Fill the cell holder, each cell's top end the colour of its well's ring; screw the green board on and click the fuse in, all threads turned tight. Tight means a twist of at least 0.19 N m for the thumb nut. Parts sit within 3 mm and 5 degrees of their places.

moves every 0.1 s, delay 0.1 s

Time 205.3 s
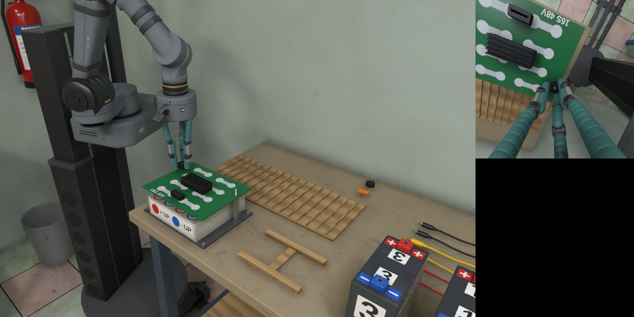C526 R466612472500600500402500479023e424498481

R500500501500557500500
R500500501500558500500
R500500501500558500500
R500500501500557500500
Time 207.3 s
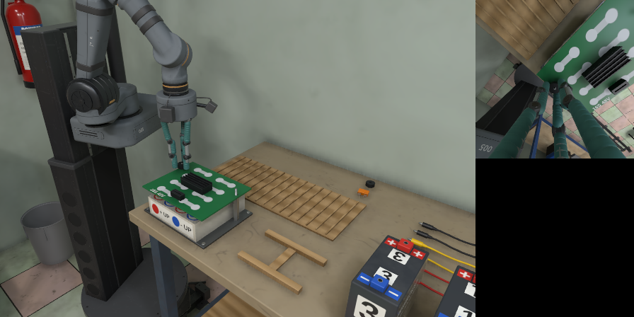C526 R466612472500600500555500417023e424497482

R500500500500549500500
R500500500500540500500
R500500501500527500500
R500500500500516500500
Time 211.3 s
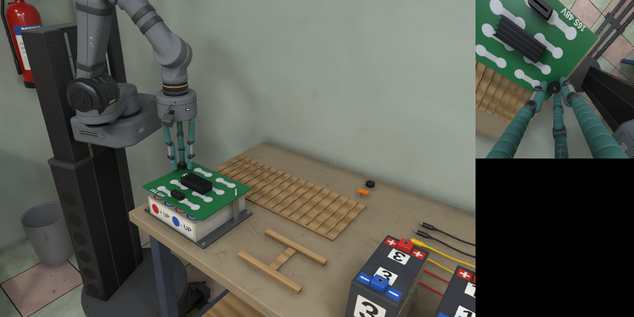C526 R466612472500600500426500433033e424497482

R500500500500493500500
hold
hold
R500500500500502500481
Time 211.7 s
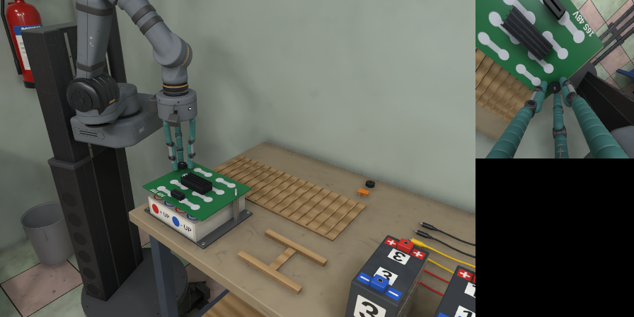C526 R466612472500600500430500429033e424497482

R500500500500505500500
R500500500500509500500
R500500500500514500500
R500500500500524500500e497502499
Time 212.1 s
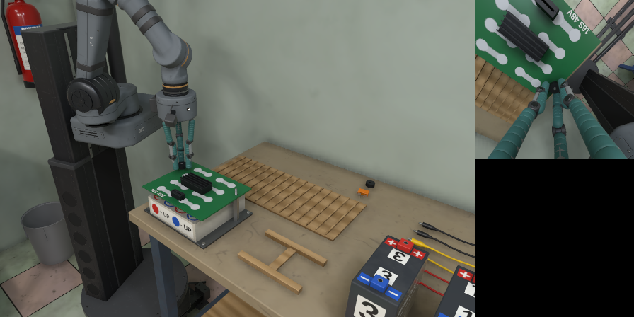C526 R466612472500600500421500439024e424497482

R500500500500535500500
R500500500500546500500
R500500501500554500500
R500500501500557500500
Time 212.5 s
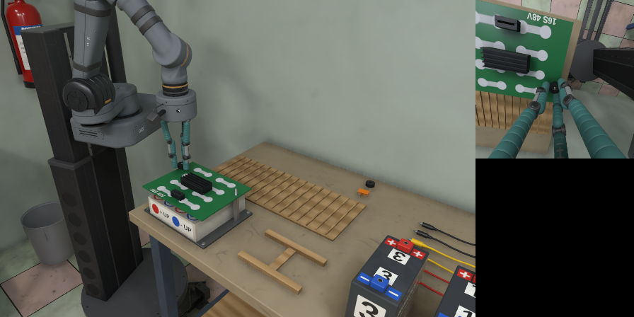C526 R466612472500600500400500500023e424498482

R500500501500557500500
R500500500500557500500
R500500500500558500500
R500500500500558500500
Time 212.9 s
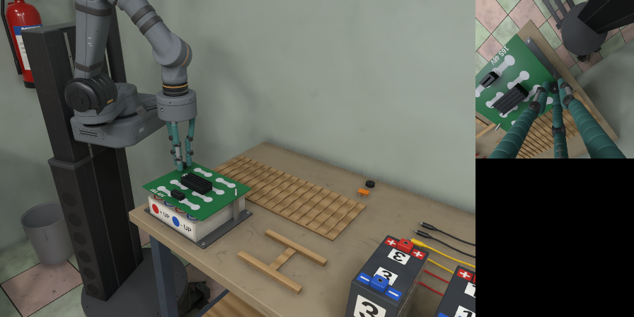C526 R466612472500600500435501576023e424497482

R500500501500558500500
R500500501500558500500
R500500501500558500500e498502499
R500500500500557500500
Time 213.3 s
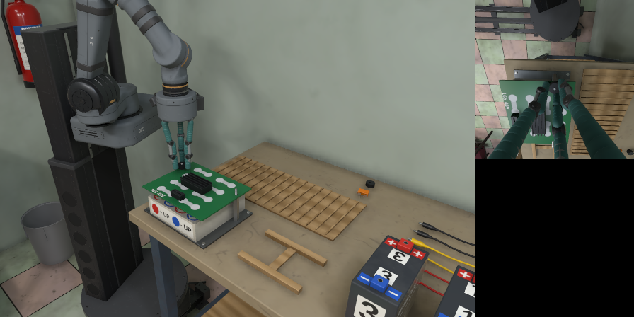C526 R466612472500600500517500599023e424498482

R500500500500557499500
R500500500500558500500
R500500501500558500500
R500500501500558500500
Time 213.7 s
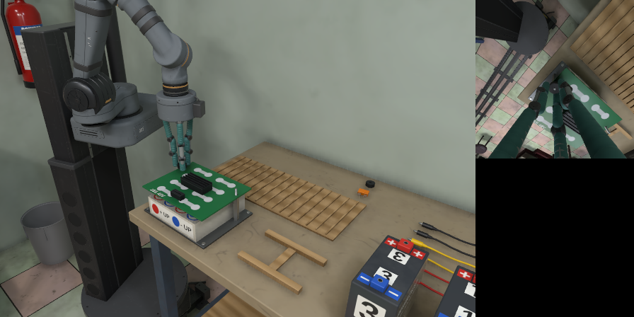C526 R466612472500600500586500551023e424498481

R500500501500558500500
R500500500500558500500
R500500500500558500500
R500500501500557500500
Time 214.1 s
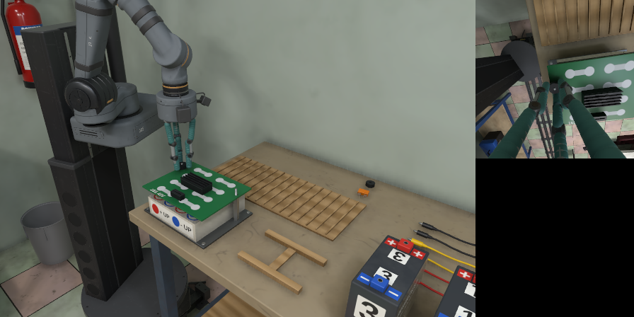C526 R466612472500600500594500467023e425497481

R500500501500557500500
R500500501500558500500
R500500501500557500500
R500500500500549500500
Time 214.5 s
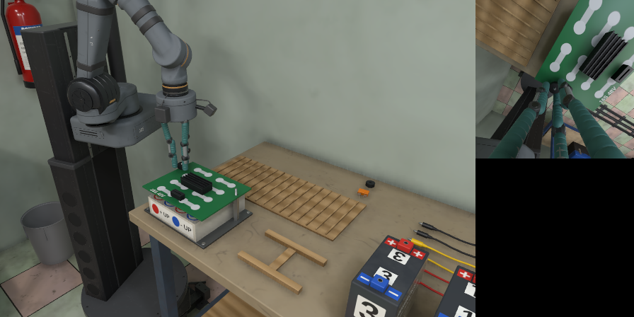C526 R466612472501600500537500407023e425497482

R500500500500539500500
R500500501500527500500
R500500501500516500500e498502500
R500500501500507500500
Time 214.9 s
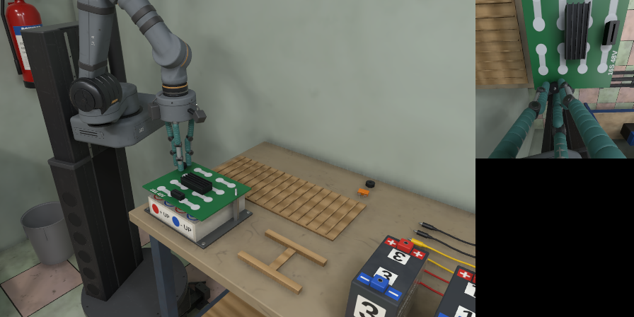C526 R466612472501600500494500400023e425497482

R500500501500502500500
hold
hold
R500500500500498500510
R500500501500495500500
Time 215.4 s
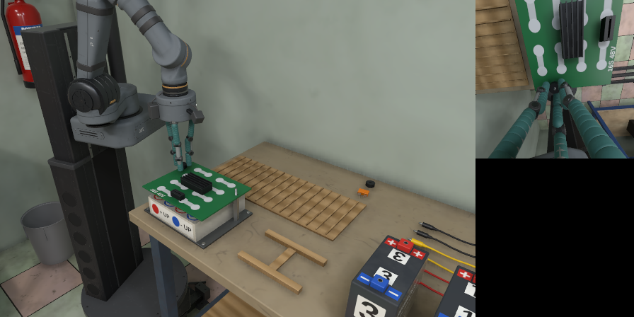C526 R466612472501600500492500400023e424497482

R500500501500491500500
R500500500500486500500
R500500499500476500500
R500500500500465500500
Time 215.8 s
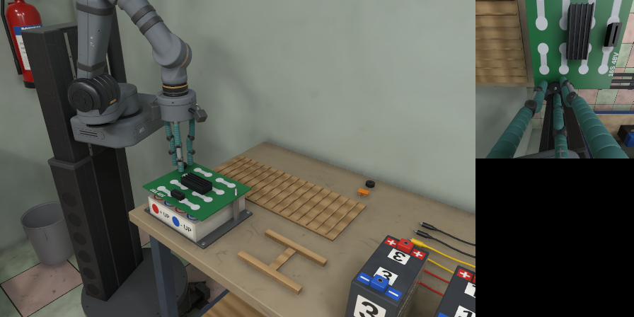C526 R466612472501600500510500400033e424497482

R500500500500454500500
R500500500500446500500
R500500500500443500500
R500500500500442500500
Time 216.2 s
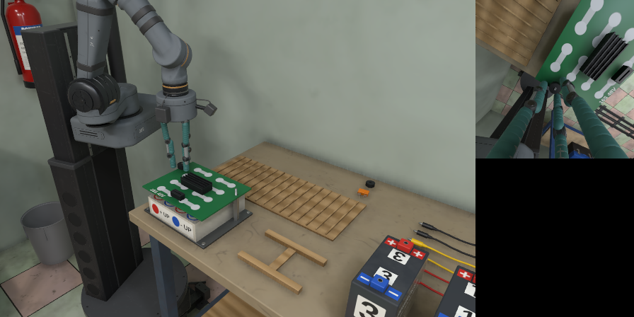C526 R466612472500600500573500431033e425497482

R500500500500442500500
R500500500500442500500
R500500500500442500500
R500500500500443500500
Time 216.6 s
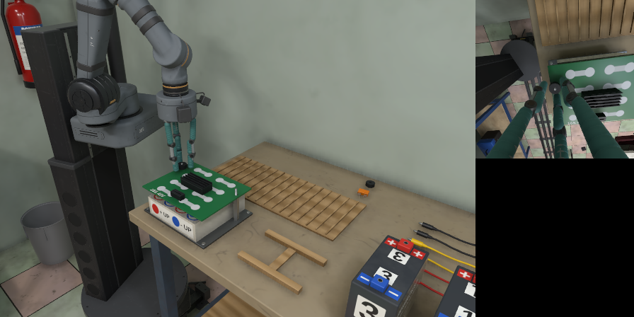C526 R466612472500600500599500512033e424497482

R500500500500443500500
R500500500500442500500
R500500500500442500500
R500500500500442500500
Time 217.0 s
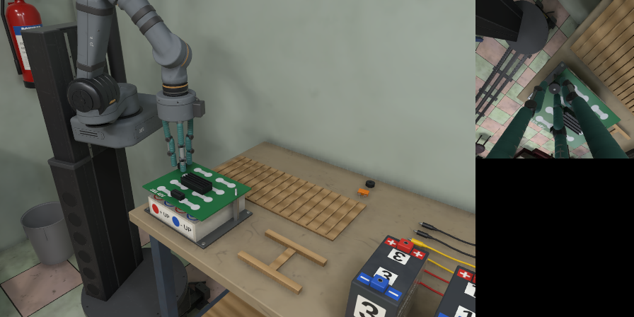C526 R466612472501600499555500584033e424497482

R500500500500443500500
R500500500500443501500
R500500500500442501500
R500500500500442500500
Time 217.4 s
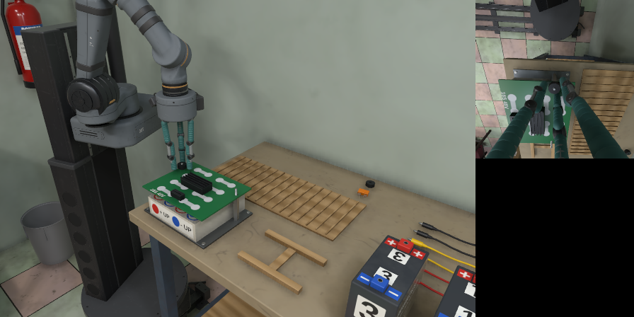C526 R466612472500600500472500596033e424497482

R500500499500442500500
R500500500500443500500
R500500500500443500500
R500500500500442500500
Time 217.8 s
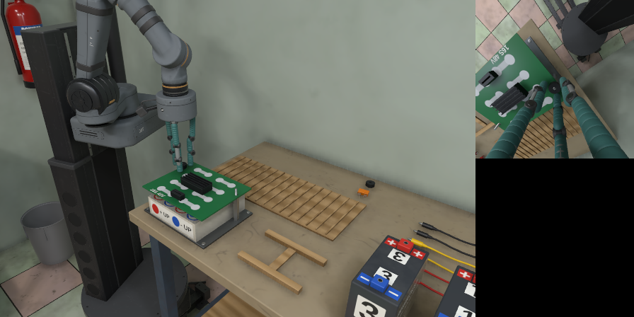C526 R466612472501600500409501540033e424497482

R500500500500442500500
R500500500500444500500
R500500500500451500500
R500500500500460500500
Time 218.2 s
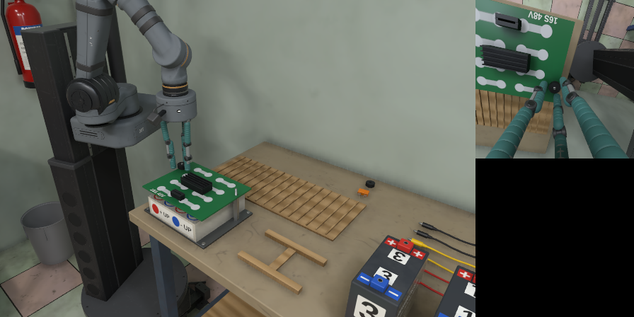C526 R466612472501600500409501458033e424497482

R500500500500473500500
R500500500500484500500
R500500500500493500500
hold
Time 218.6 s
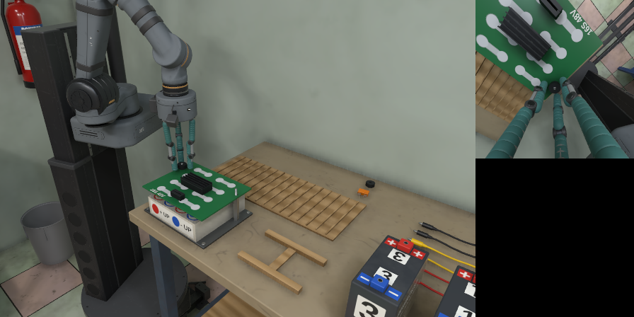C526 R466612472500600500430500429033e424497482

hold
R501500500500502500481
R501500500500505500500
R500500500500509500500
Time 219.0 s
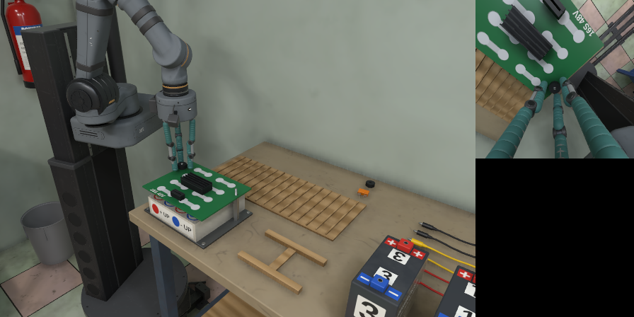C526 R466612472500600500429500430030e425498482

R500500500500514500500
R500500500500524500500
R500500500500535500500e497502499
R500500500500546500500
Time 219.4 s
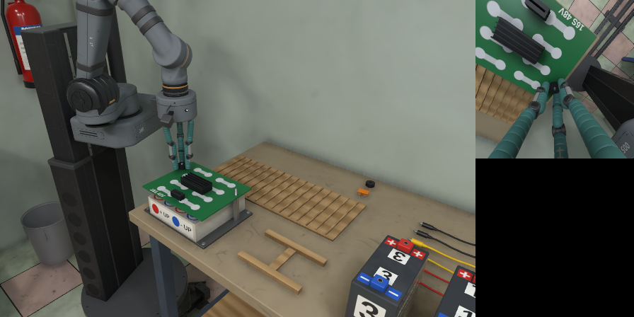C526 R466612472500600500412500453023e424498481

R500500501500554500500
R501500501500557500500
R500500501500557500500
R500500500500558500500
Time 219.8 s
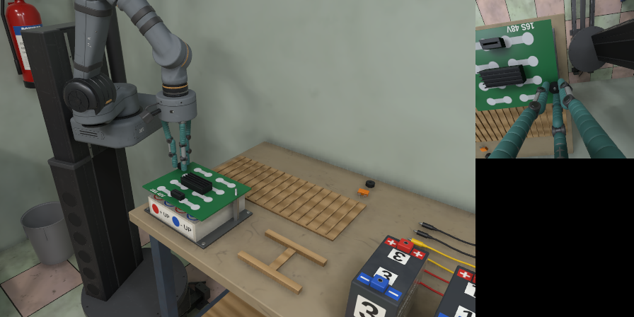C526 R466613472501600500405501531023e424498481

R500500500500558500500
R500500500500558500500
R500500501500558500500
R500500501500557500500
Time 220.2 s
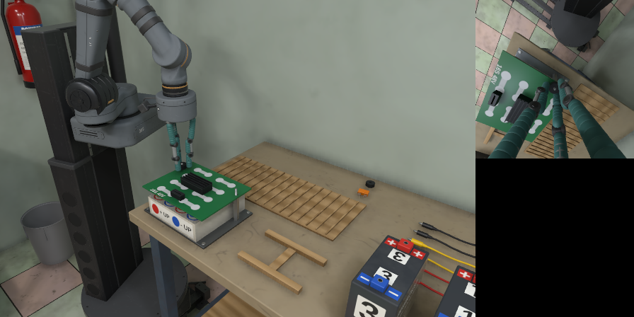C526 R466613472501600500463500593023e424497482

R500500501500557500500
R500500500500558500500e499502499
R500500500500558500500
R500500501500558500500
